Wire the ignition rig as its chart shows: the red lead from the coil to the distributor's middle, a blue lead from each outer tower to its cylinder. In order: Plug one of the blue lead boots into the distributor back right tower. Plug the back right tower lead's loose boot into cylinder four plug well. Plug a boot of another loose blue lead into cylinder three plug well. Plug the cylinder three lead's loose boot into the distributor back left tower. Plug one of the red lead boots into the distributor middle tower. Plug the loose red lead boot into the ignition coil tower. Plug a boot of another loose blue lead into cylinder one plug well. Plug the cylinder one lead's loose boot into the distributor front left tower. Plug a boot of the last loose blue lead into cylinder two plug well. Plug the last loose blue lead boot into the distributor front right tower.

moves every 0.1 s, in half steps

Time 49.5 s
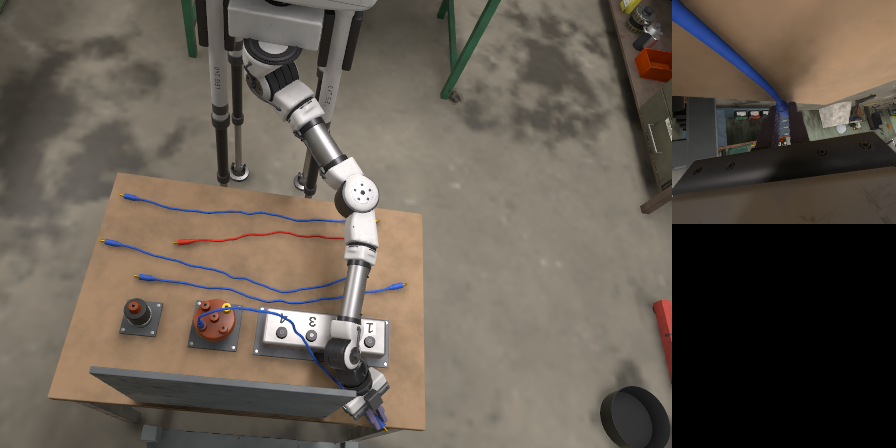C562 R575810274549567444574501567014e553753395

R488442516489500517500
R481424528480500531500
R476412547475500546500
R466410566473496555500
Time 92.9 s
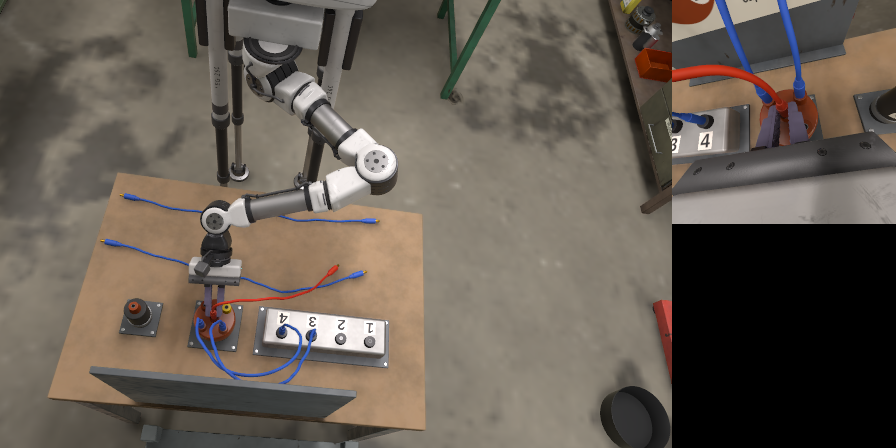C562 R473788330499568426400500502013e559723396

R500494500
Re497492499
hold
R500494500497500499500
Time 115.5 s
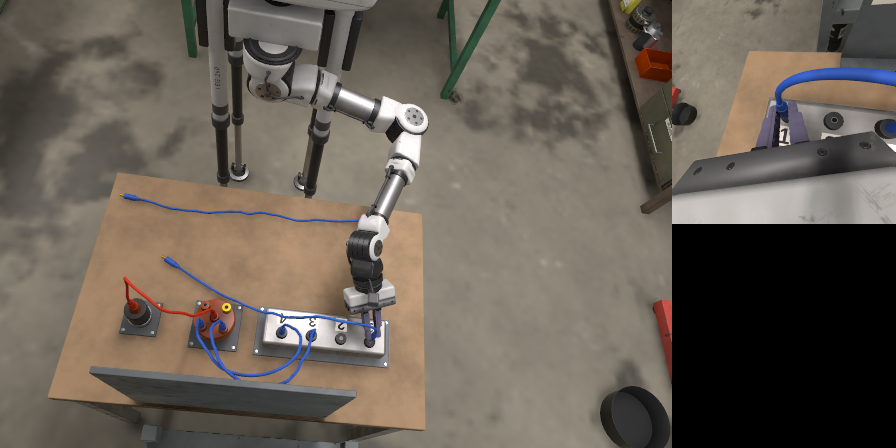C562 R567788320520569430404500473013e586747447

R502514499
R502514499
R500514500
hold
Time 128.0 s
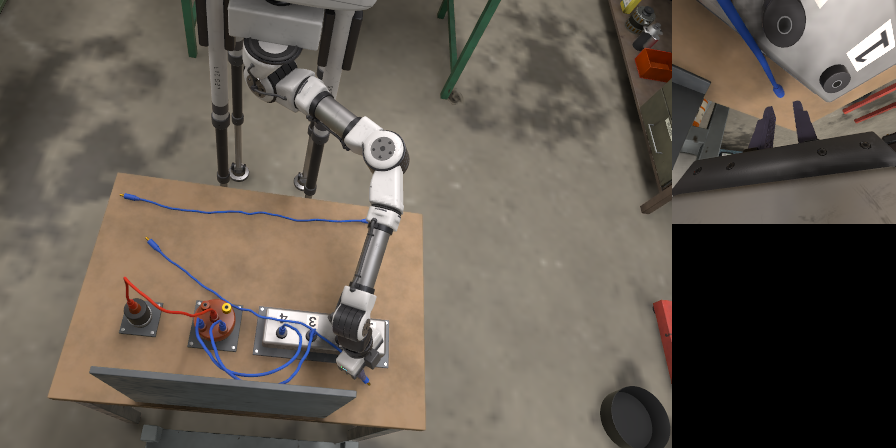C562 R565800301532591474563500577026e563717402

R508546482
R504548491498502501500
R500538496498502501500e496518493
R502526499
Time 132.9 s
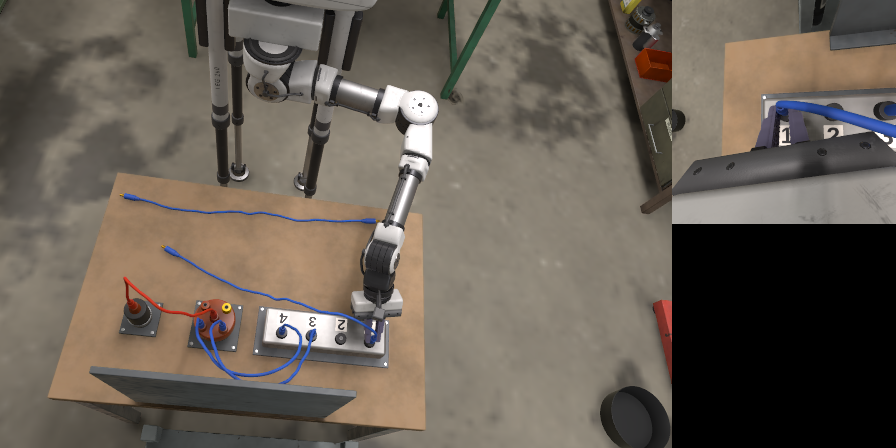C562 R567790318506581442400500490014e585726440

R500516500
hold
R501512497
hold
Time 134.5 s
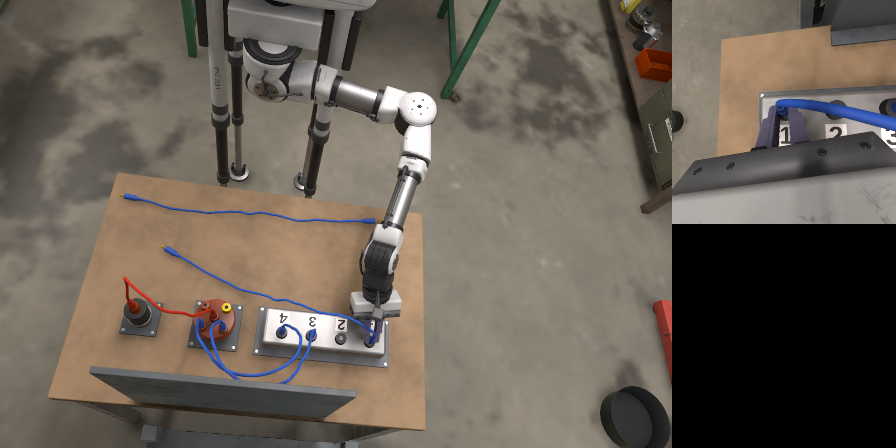C562 R567793319506581441400500490014e585727440

R500500500
R500496500
R500494500
hold
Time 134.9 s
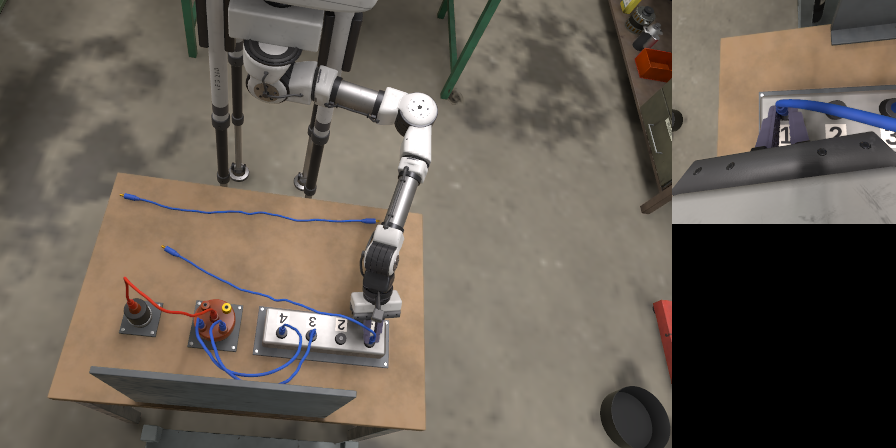C562 R567793319505581442400500490014e585727440

hold
hold
R500498500
hold
hold
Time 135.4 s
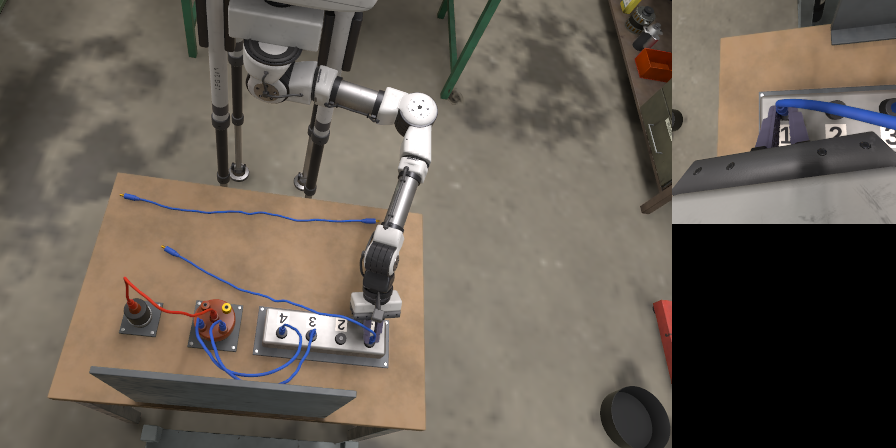C562 R567793319506581442400500490014e585727440

hold
hold
R500500500
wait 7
R500500500500500500510
R500500500500500500508
hold
hold
hold
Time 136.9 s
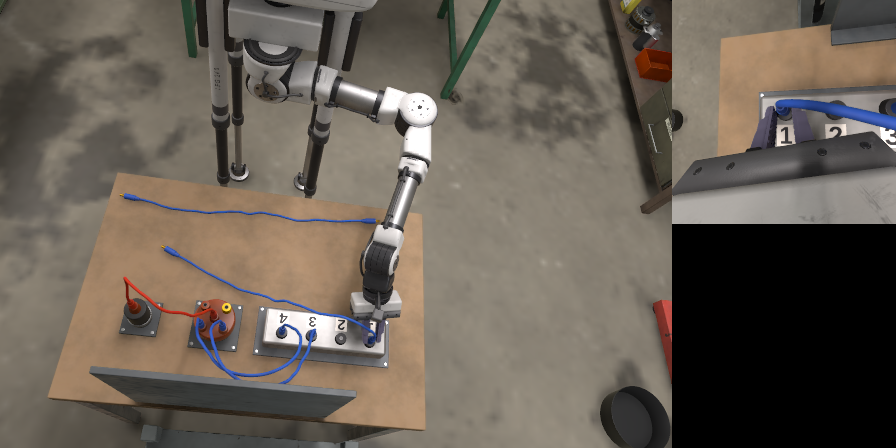C562 R567793319506581442400500490022e585727440

hold
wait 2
R499490507
R495476516498500501500
R483458536498498508500
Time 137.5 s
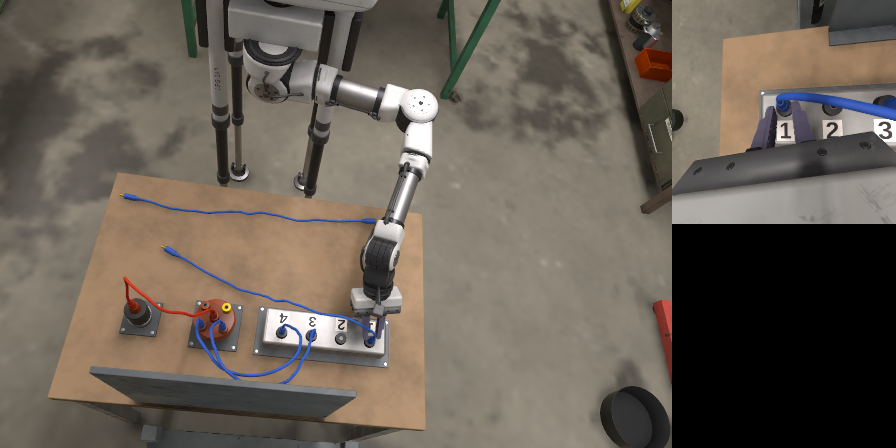C562 R566790321505581442400499490022e586726442

R469448556498496517500
R450448572500494530500e511484576
R431456583501492540500e509496579
R417468586504492546500e506512574
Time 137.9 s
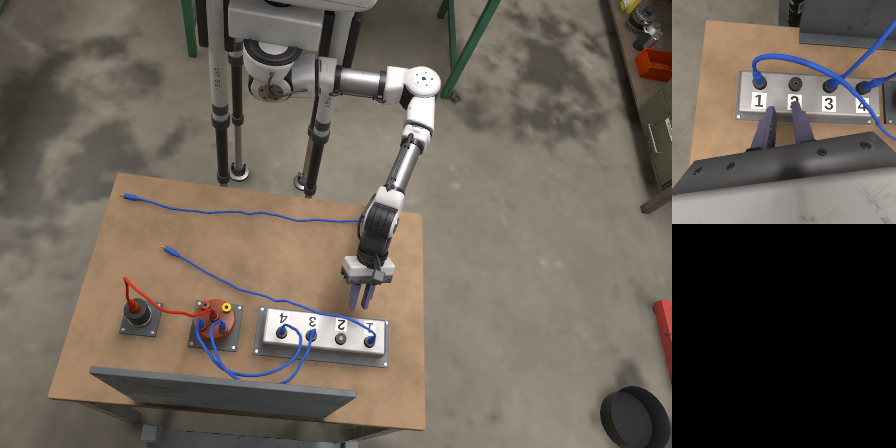C562 R555779338489580441404476485022e588723457

R407478585510492547500e503516564
R398486580514492547500e501516552
R394492578518492545503
R390494573523492542500
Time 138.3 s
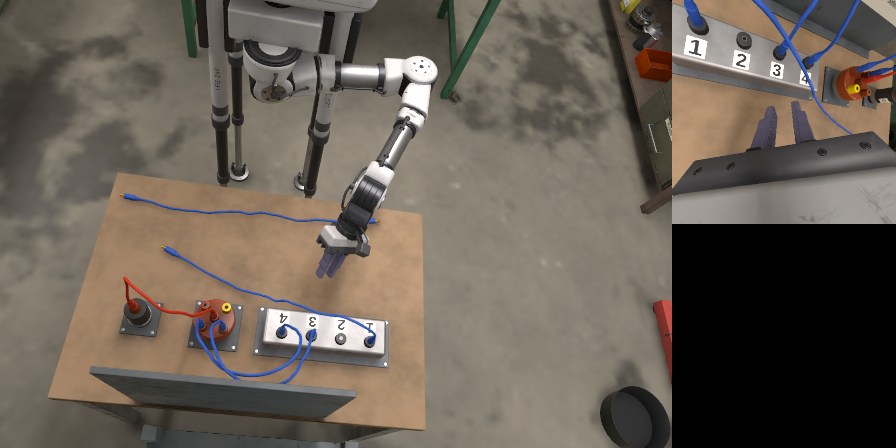C562 R533776355466579449418449475022e588727469

R387498568529492541500e501516502
R383502561533494539500e501504486
R380506556535494536500e502500470
R379508550540494531500e503502446
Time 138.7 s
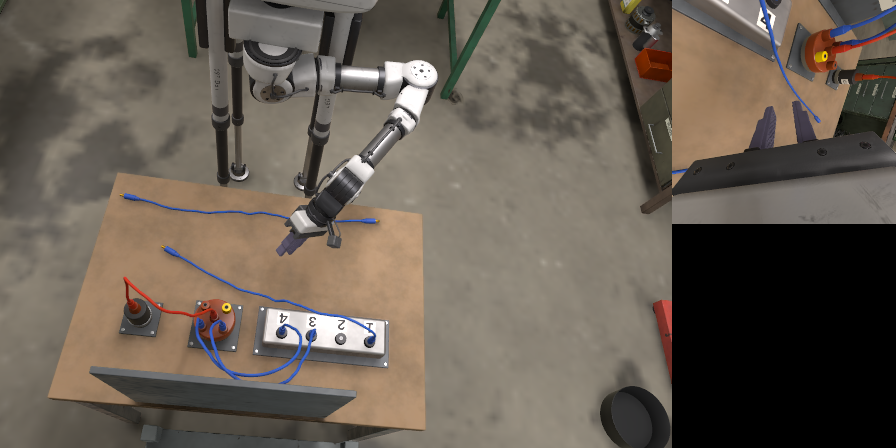C562 R511777367449578463434437459025e588728466

R379506545542494527500e499498430
R378512539545494524500e496492409
R378518532546494518500e486498390
R380516522546494514500e473490374
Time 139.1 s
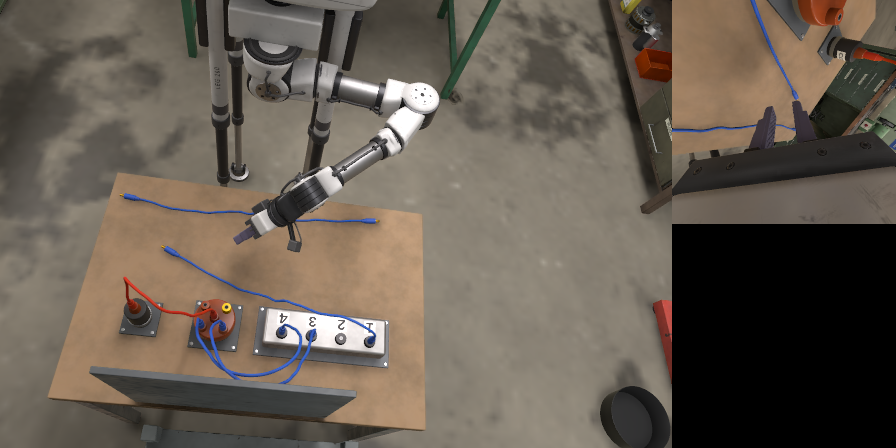C562 R482780376437577489447447433025e587727447

R381524515546494509500e462496366
R384526504548496504500e445500357
R386532496547496499500e429508356
R394542494546496496500e417516368
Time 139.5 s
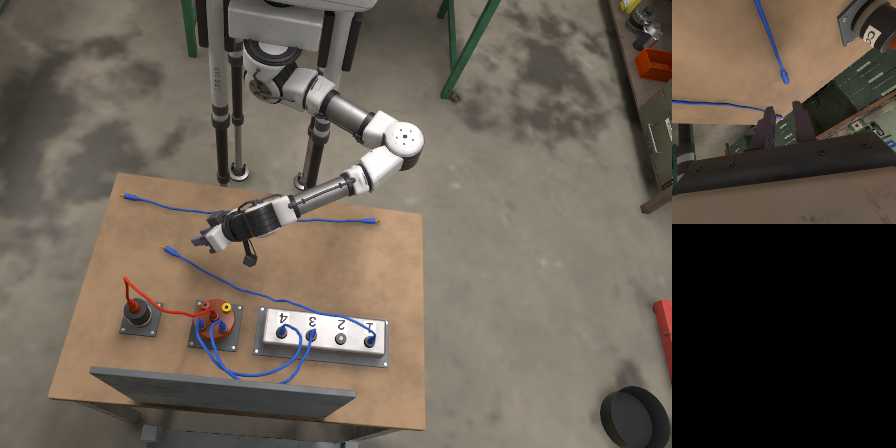C562 R457786377435575515451474417025e575727416

R402550496544496492500
R425552500535496490500
R449552503525498491500
R472542504515498494500
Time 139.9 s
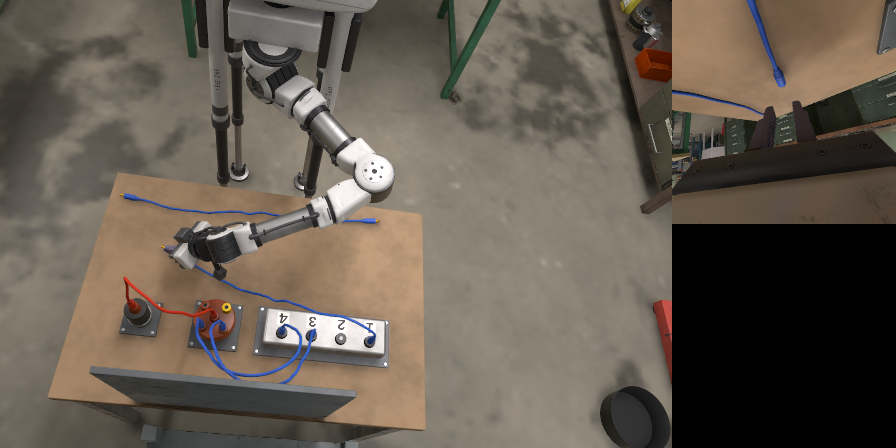C562 R442797377440573532451498413025e559733396

R487528505
R496512502502500499500
hold
hold
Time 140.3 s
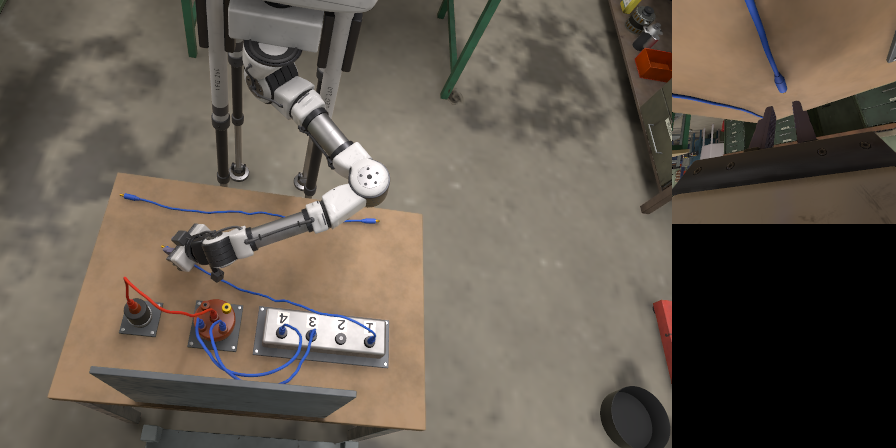C562 R441800378441573533451500413025e557735394

R500500500
hold
R495506503
R488516504
R488530504500498500500e489506492
R490538503
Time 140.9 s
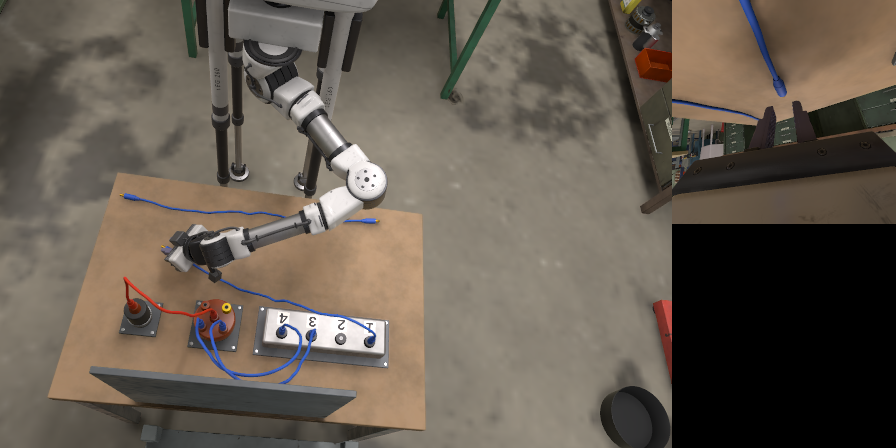C562 R439803378440573533452501412025e555736393

R496538502498498501500
R498532501
R502520499
R500512500
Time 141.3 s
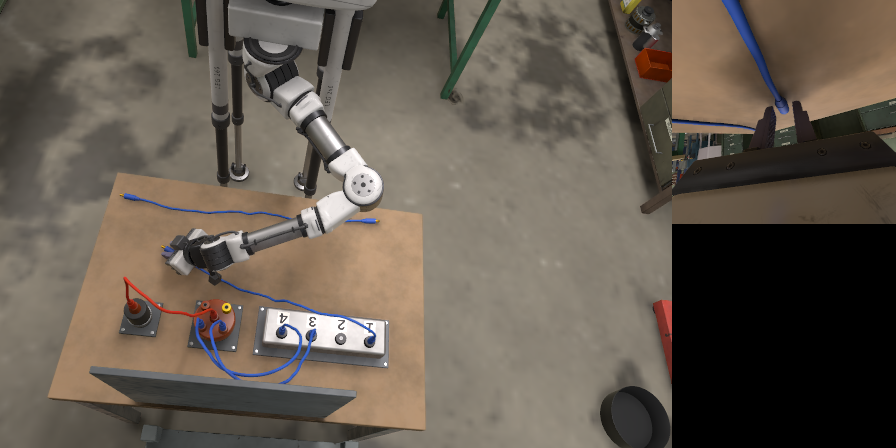C562 R439810379440573532453500412025e555740393

R500506500
hold
R500500500500500500475
R500500500
hold
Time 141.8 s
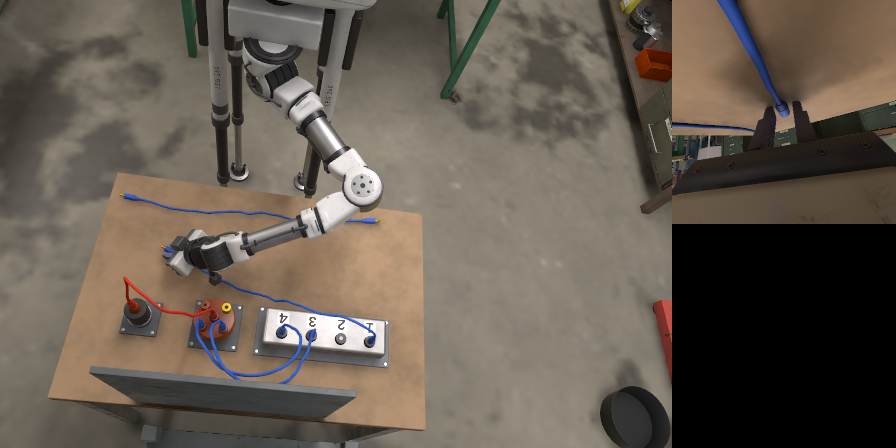C562 R439811379440573532453500412025e554740393

hold
hold
hold
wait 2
R502486499498502501500
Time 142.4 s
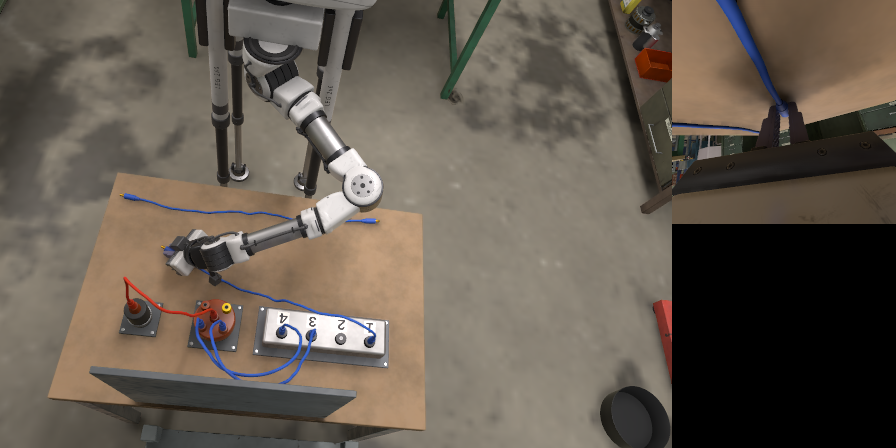C562 R439811379440573532453500412013e554740393

R504472500492506502500
R509460500478516510500
R513452500466526516500
R522446499454532520500e541490537
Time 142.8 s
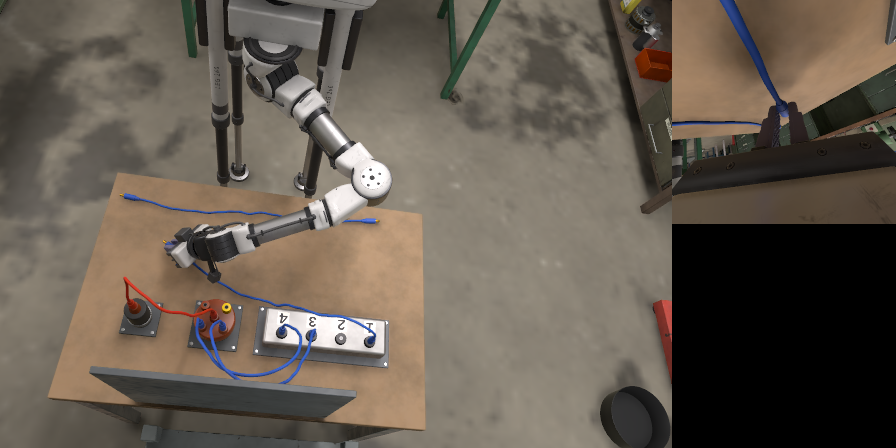C562 R441801378437573526442478422014e559738396

R529444498448536521500e548494547
R537446496442536520500e554496557
R546450496441534516500e557500567
R556454495439532513500e554500575
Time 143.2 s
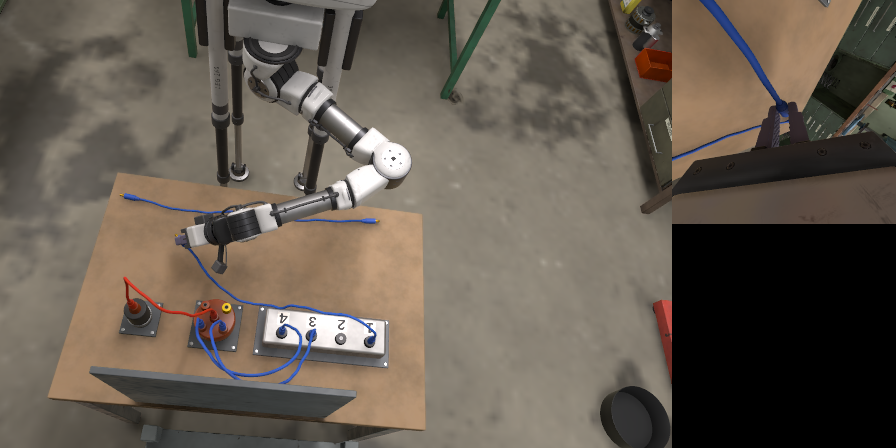C562 R450790378432573511431442457014e570736409

R561458492439530508500e556498583
R569462488436526503500e550494589
R574466485433522498500
R576466472433518491500
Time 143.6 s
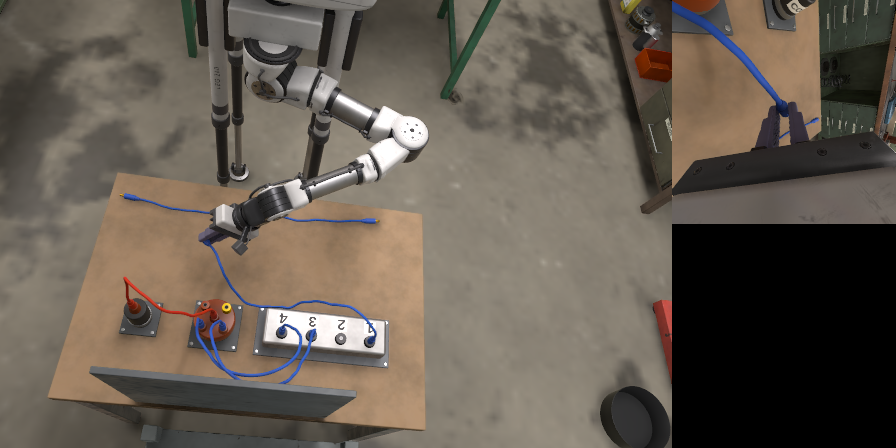C562 R465782374431571487428431502014e582736429

R573464454434512483500
R561468433436504474500e514460538
R546472413439498467500e499450498
R531476397446490459500
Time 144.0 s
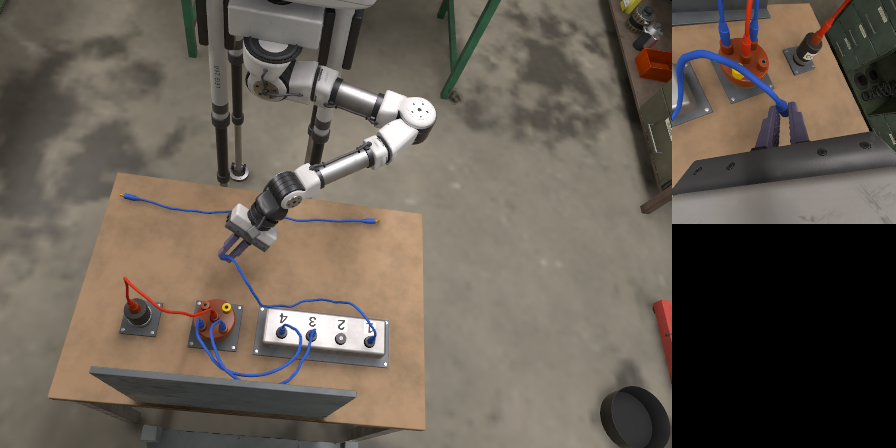C562 R478775359446571455416456532014e585729438

R517482388452482453500
R508492393464474454500
R505504409473470458500e444484392
R503522439483474468500e445494411
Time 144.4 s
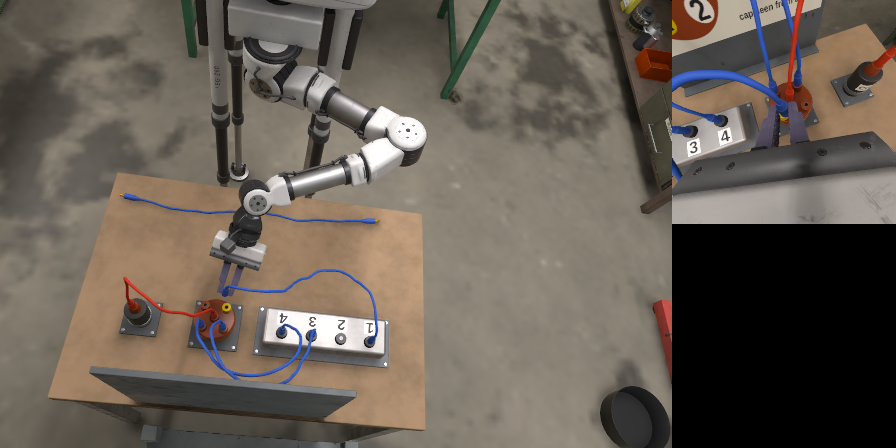C562 R479774339476570432404490524014e576724417

R500536470491480480500e463508440
R499534489497488490500
R501526497
R500516500
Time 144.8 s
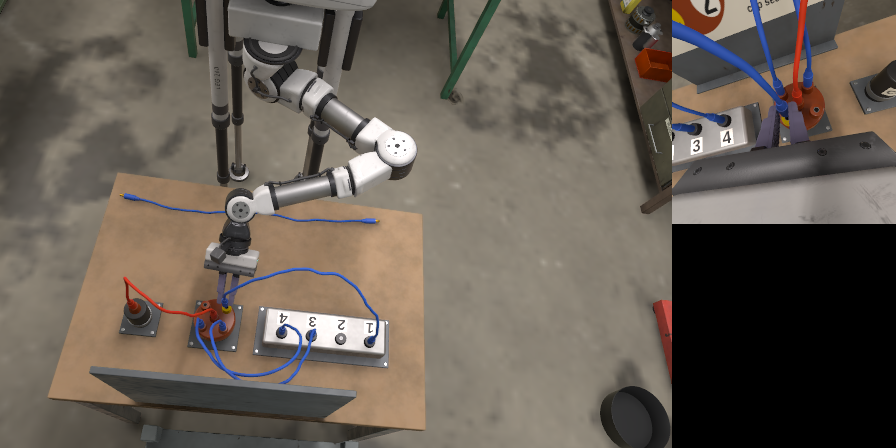C562 R479781335489568428401500515014e570726409

hold
hold
R500500500499500498500
hold
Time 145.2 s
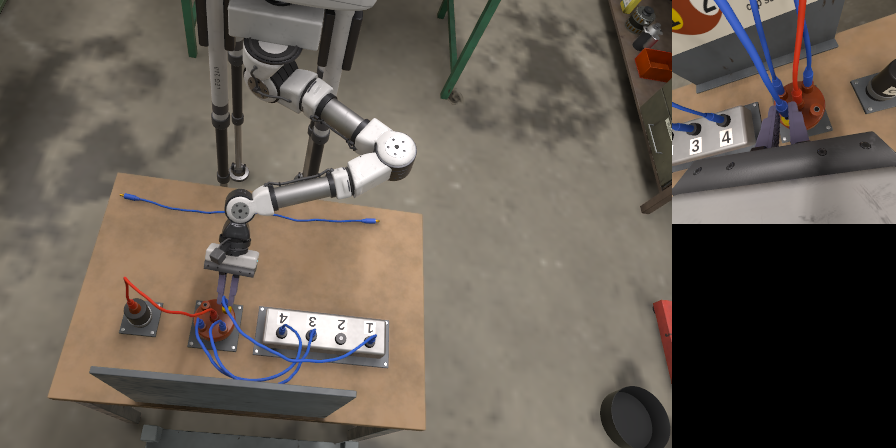C562 R479781335489568428401501515014e570727409

hold
hold
hold
hold
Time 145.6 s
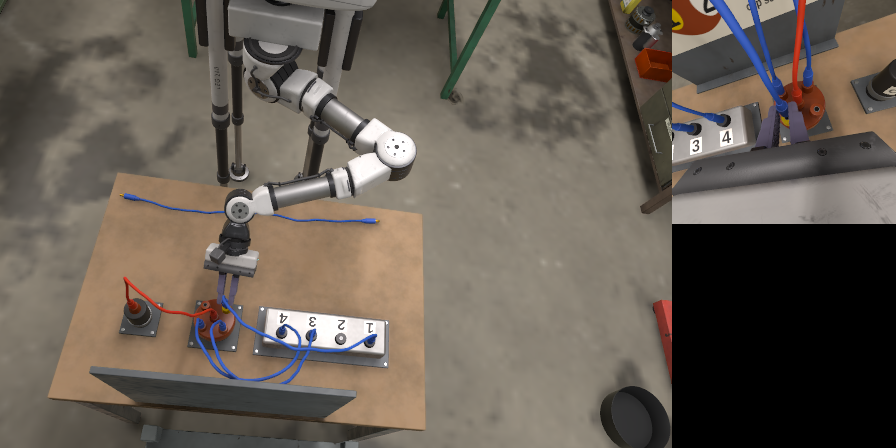C562 R479781335489568428401501515014e570727409

hold
hold
hold
hold
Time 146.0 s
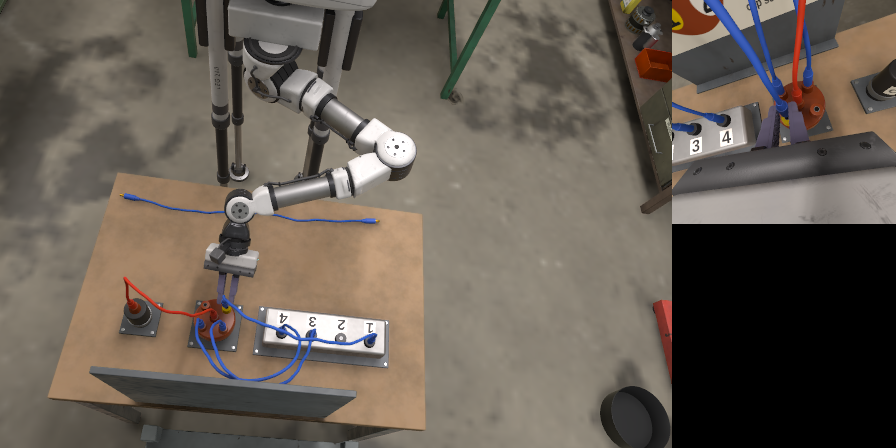C562 R479781335489568428401501515014e570727409

hold
R501506502
R504512503
R503514501
R501514502
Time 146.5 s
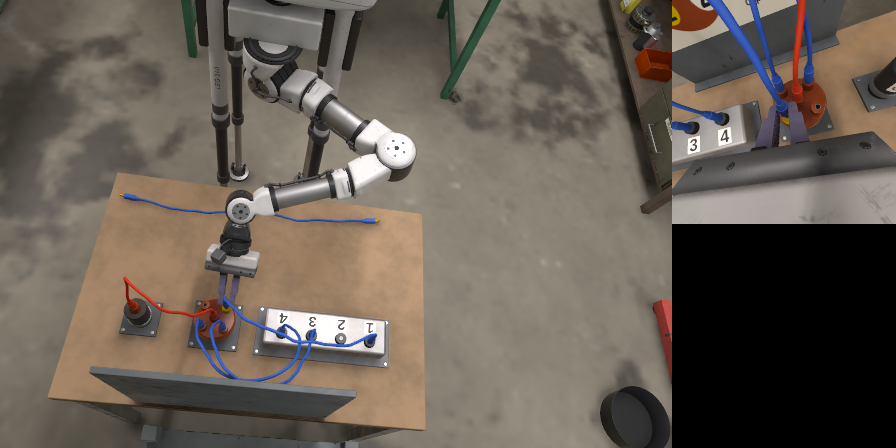C562 R480784336489568428401501515014e570728409

R500514500
R500512500
R500508500
hold
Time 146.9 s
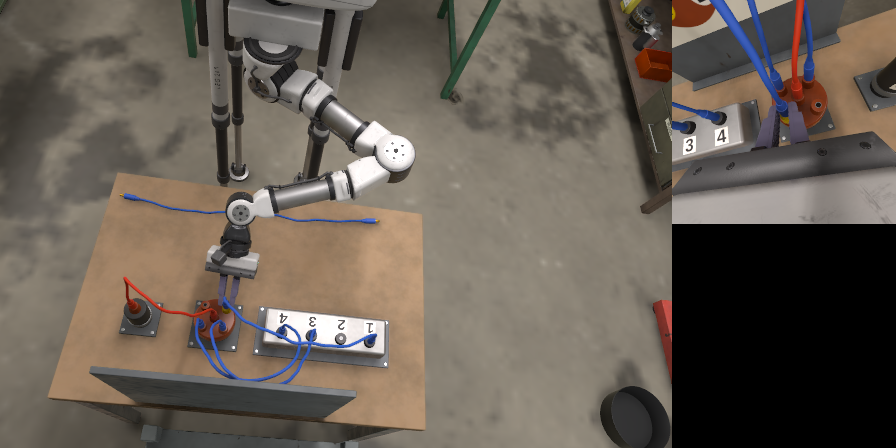C562 R480785336489568427401501515014e570730409

hold
R500504500
R500506500
R500514500503500501500e499498498
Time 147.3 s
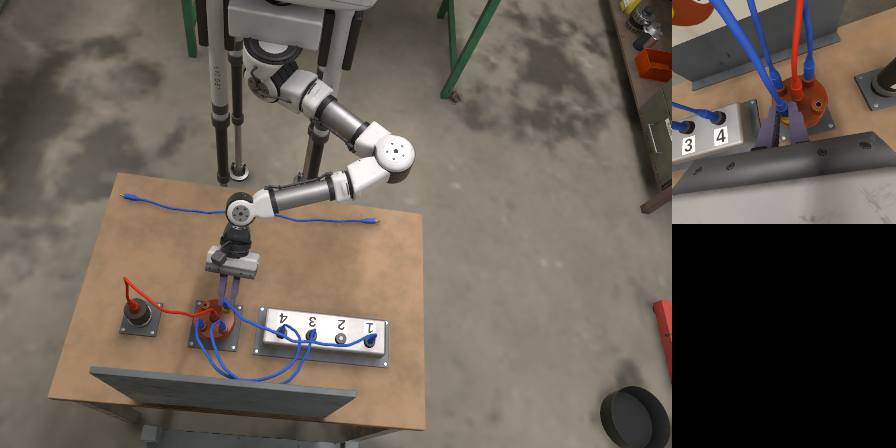C562 R480786336489568427401501515014e570730409

R501522502
R501526502504500500500
R500528500
R501526502506500499500
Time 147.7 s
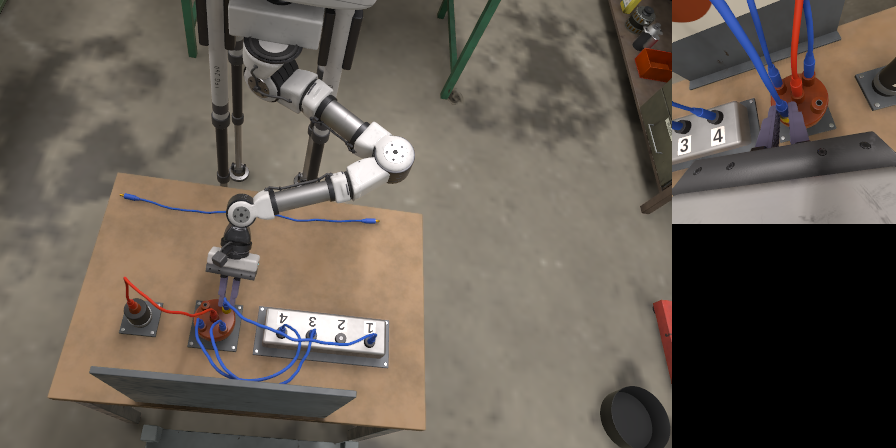C562 R480787336489567427401500515014e570731409

R501530502
hold
R501532502510500497500
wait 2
R500522500508500498500
R500510500506500499500
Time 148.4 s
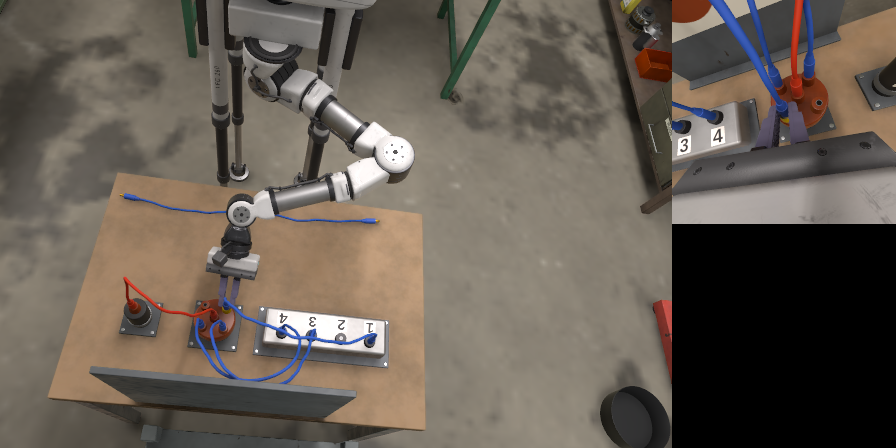C562 R480788336489567427401500515014e571732409

R500502500
R500496500504500498500
hold
hold
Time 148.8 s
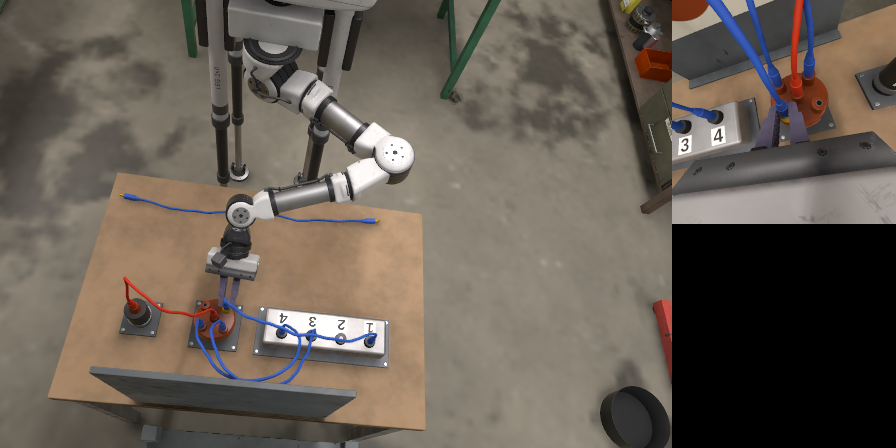C562 R480787336489569428401501515014e570731409

R500496500498500501500
hold
hold
hold
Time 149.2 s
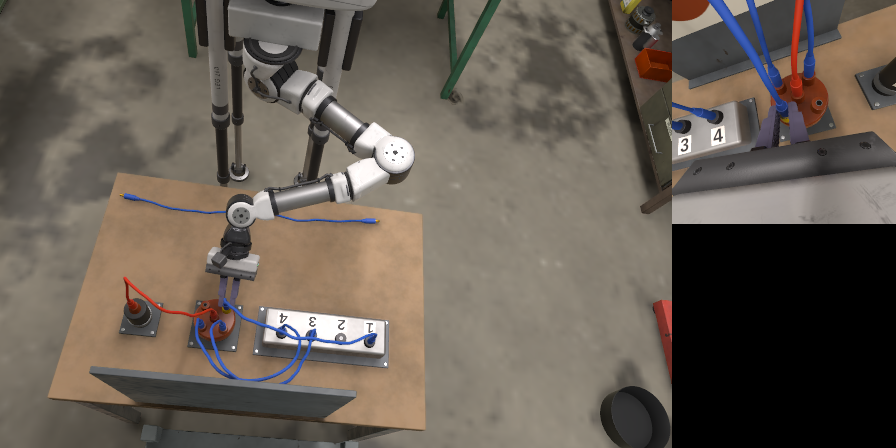C562 R480787336489569428401500515014e570731409

hold
R500500500500500500500
hold
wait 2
R500500500500500500510
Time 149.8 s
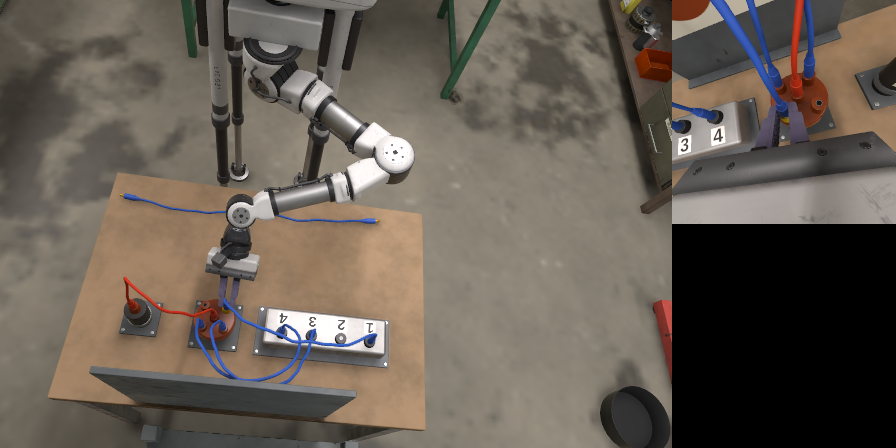C562 R480787336489569428401500515014e570731409

R500500500500500500508
hold
hold
hold
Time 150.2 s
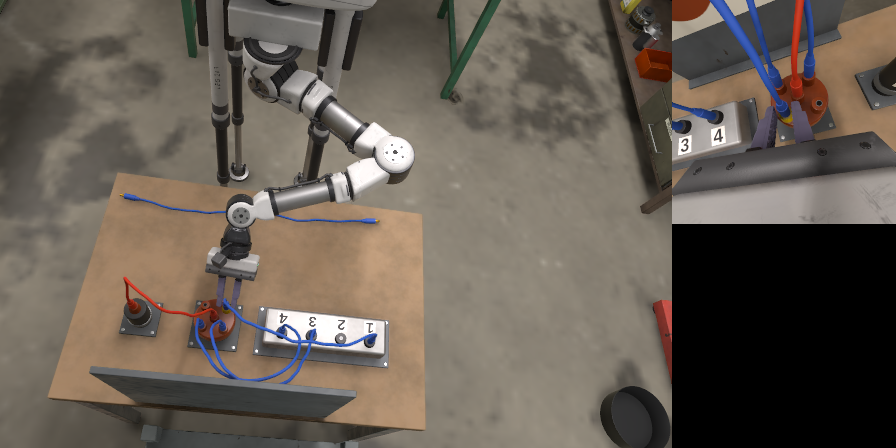C562 R480787336489569428401500515022e570731409

hold
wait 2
R503488510
R505476522499500498500
R517460539498500488500
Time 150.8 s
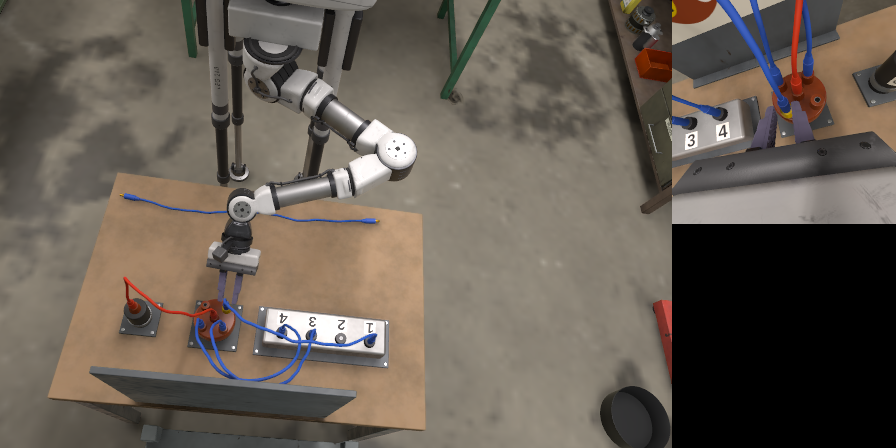C562 R481784339490569428401502515022e571729410

R533448548499500473503e502426512
R566442546506500456500e501394522
R596448539510500442505e495384532
R616464537517502439500e504418546
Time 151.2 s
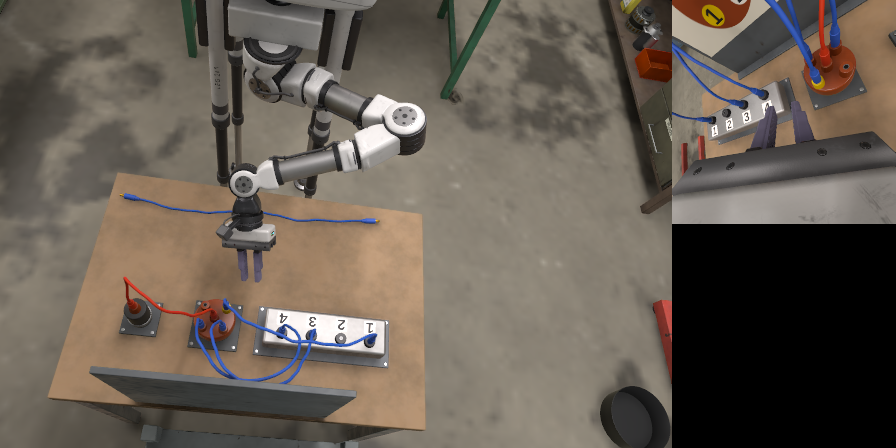C562 R493774347510570430406529516022e572710415

R624480540526502438508e515458549
R621496551533502443500e523492547
R616506562538504448503e522488549
R611512574545504453500e518482550
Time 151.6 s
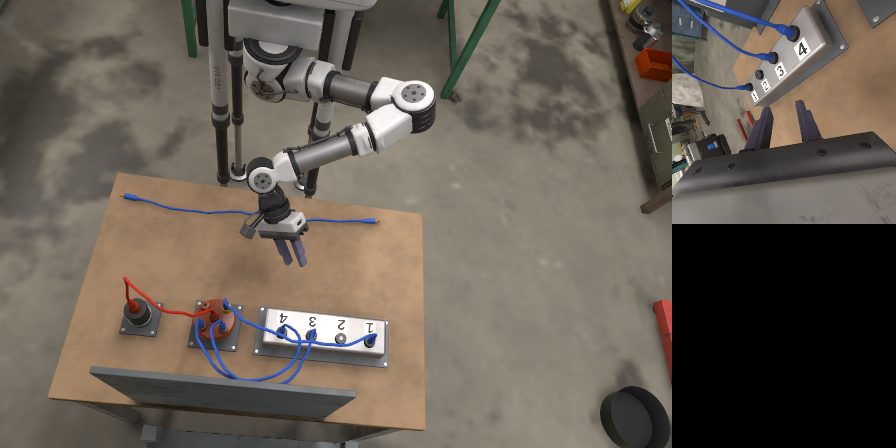C562 R522772360542574447429563532033e576704427

R606516582550504457504e521490552
R600522587553506464500
R596526589555506472500
R589526593558506480500
